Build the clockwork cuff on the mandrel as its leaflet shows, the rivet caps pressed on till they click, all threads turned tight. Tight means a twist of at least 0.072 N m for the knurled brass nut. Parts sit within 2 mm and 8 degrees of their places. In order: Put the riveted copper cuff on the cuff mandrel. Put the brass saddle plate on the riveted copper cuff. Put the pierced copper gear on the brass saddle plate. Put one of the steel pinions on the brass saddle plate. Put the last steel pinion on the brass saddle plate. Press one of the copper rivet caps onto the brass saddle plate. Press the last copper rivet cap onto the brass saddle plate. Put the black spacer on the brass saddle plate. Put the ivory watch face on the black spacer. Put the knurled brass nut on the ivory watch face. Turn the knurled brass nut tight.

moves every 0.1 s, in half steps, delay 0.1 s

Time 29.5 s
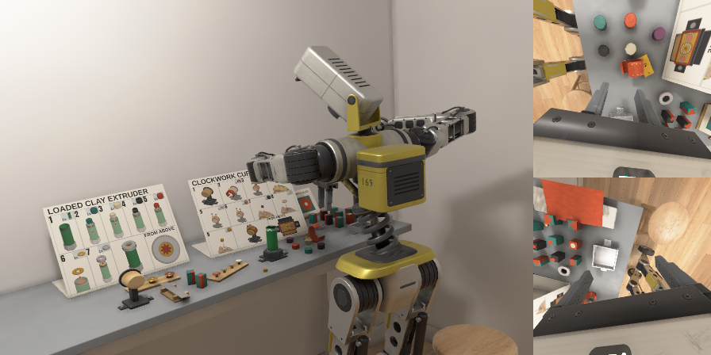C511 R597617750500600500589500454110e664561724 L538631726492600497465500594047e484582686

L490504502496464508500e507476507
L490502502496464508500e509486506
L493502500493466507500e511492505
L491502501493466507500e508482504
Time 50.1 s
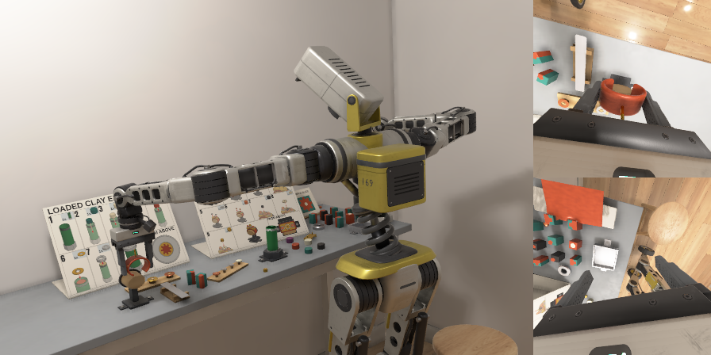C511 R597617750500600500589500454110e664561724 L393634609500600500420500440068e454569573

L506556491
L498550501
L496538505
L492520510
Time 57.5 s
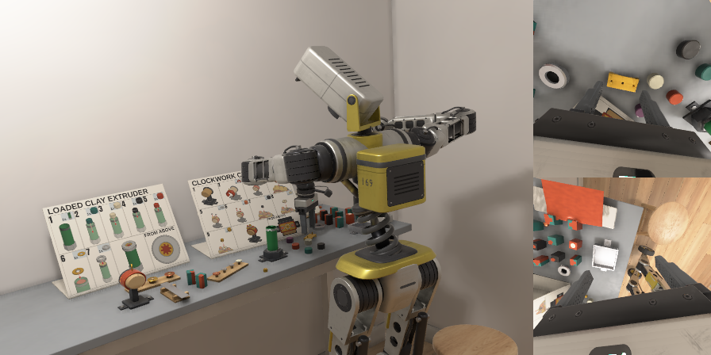C511 R597617750500600500589500454110e664561724 L523654737500600500453500412065e478584682

L502534499
L500524500
L500514500
hold
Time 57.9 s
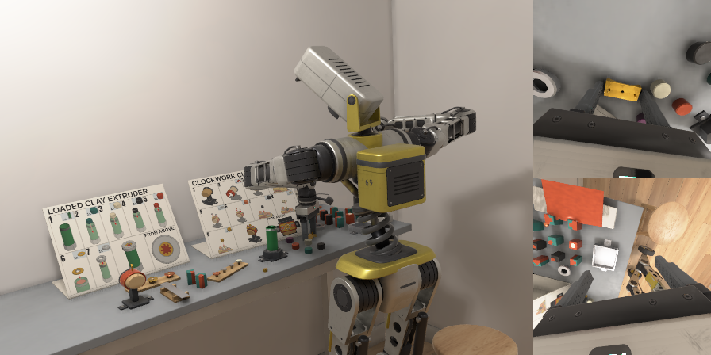C511 R597617750500600500589500454110e664561724 L523662737500600500453500412065e480588682

hold
L500498500500500500496
hold
L500500500500500500496
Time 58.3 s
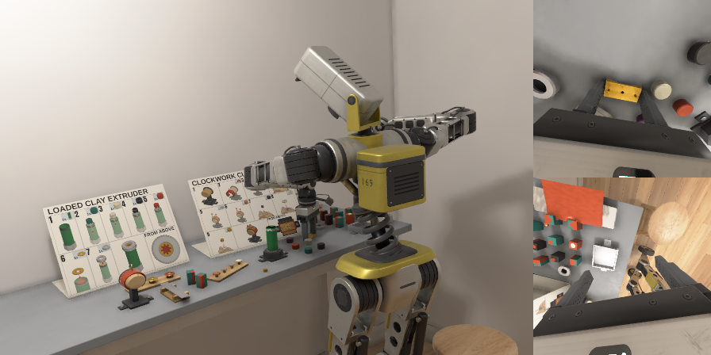C511 R597617750500600500589500454110e664561724 L523662737500600500453500412061e480588682

hold
L500500500500500500496
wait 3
L500478500
L499450498e491470504
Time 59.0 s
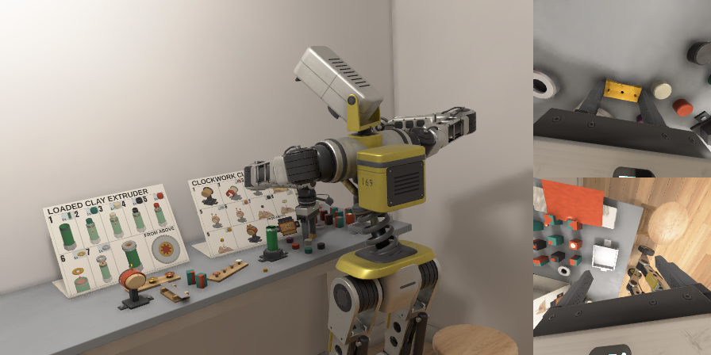C511 R597617750500600500589500454110e664561724 L523661737500600500453500412058e480588682

L496424498500502500500e480450499
L493408493500506500500
L480400482500506500500
L468404471498506501500
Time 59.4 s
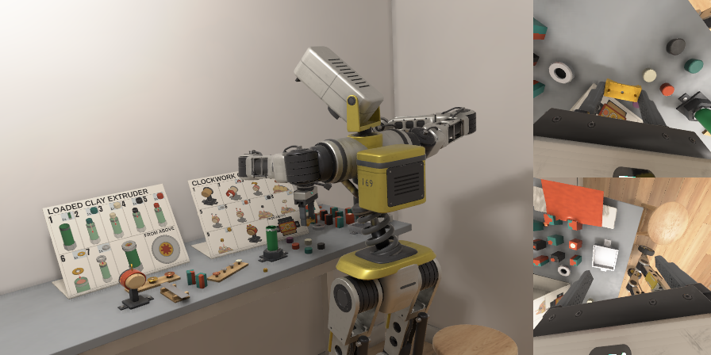C511 R597617750500600500589500454110e664561724 L522644736500600500450500413058e476579682

L453418457498508501500
L441432446497508500500
L429452437499508498500e432470438
L420470431500508500500
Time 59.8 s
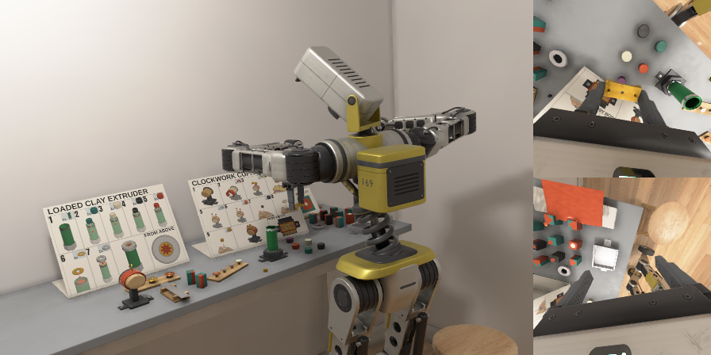C511 R597617750500600500589500454110e664561724 L511627726500600500446500416058e464570674

L418484428498508501500
L418494428497508500500
L418500428497506500500
L417500426498506501500
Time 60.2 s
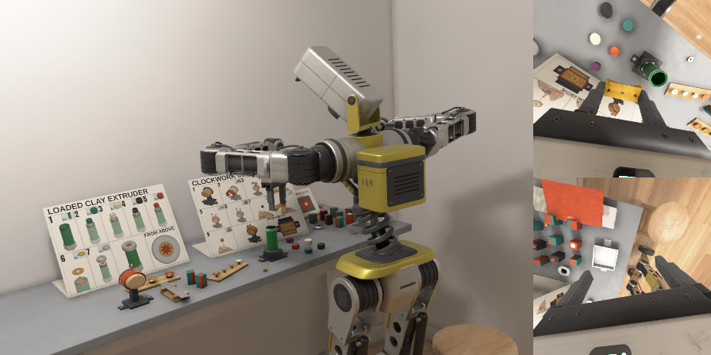C511 R597617750500600500589500454110e664561724 L493623710500600500441500419058e449567656

L417500426500506500500e461496395
L418500428500506500500
L418498428498506501500
L418498428498508501500
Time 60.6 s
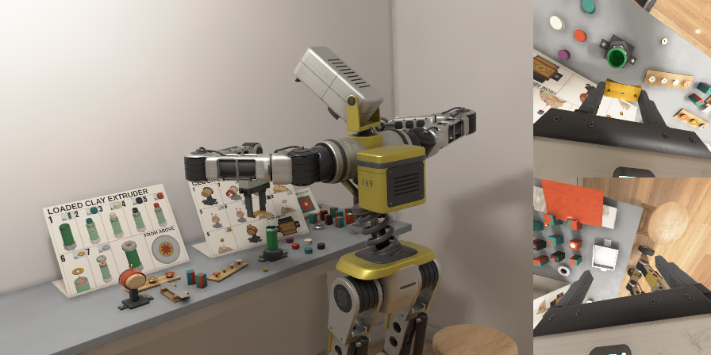C511 R597617750500600500589500454110e664561724 L474623694500600501437500422058e441567634

L418498428498508501500
L418498428498506501500
L418498428500506500500
L418498428500506500500
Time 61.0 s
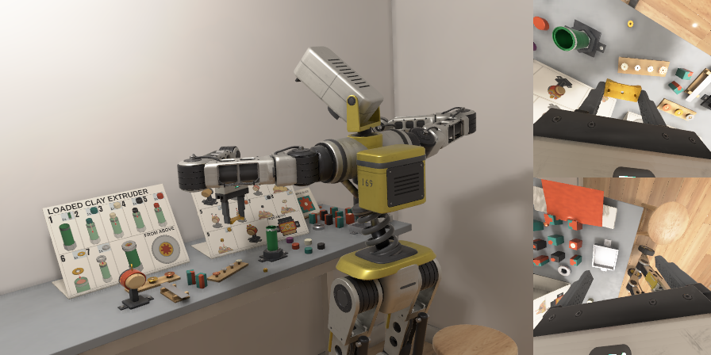C511 R597617750500600500589500454110e664561724 L456623679500600500433500426058e439569611

L418498428498506501500
L418498428498506501500
L419498430500506500500
L419498430500506500500
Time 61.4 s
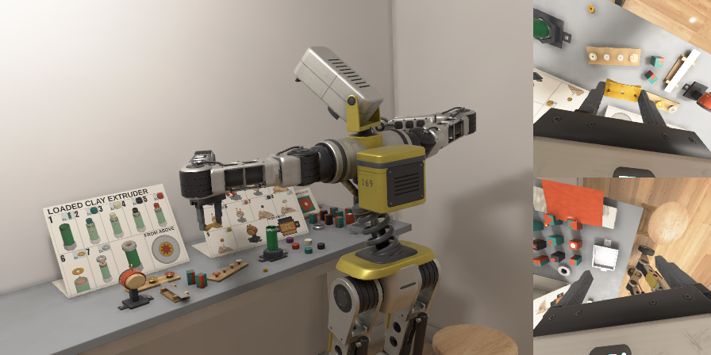C511 R597617750500600500589500454110e664561724 L438623663500600500429500429058e443570593

L418498428498508501500
L418498428498508501500
L418498428500506500500
L418498428500506500500
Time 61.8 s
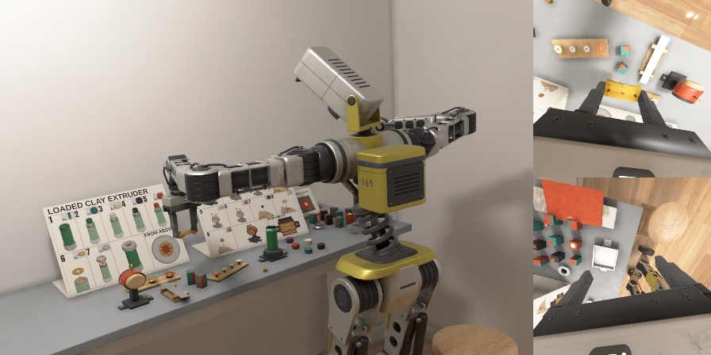C511 R597617750500600500589500454110e664561724 L420622647500600500426500433058e448570582

L419498430500508503500
L419498430500508503500
L419498430498506501500
L422498430498506501500
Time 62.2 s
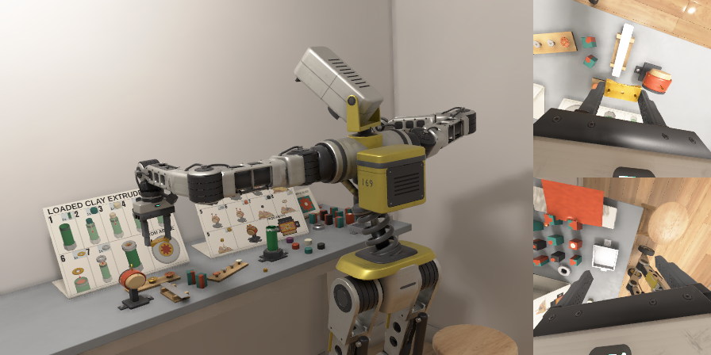C511 R597617750500600500589500454110e664561724 L402622631500600500422500437058e451570578

L432500440500506500500
L444502451501504502500
L462508470500504503500
L480510485
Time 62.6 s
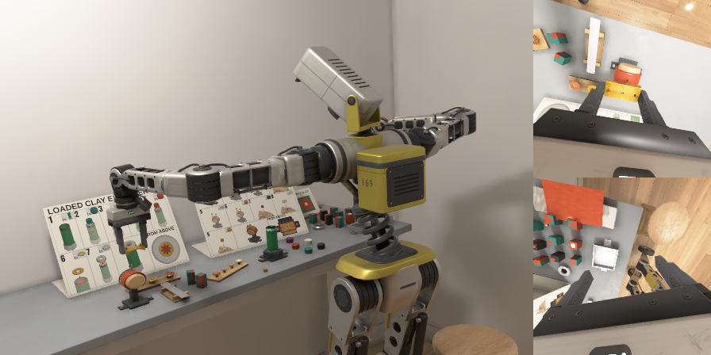C511 R597617750500600500589500454110e664561724 L388622619500600501420500440058e449570580

L492508496
hold
hold
hold
hold
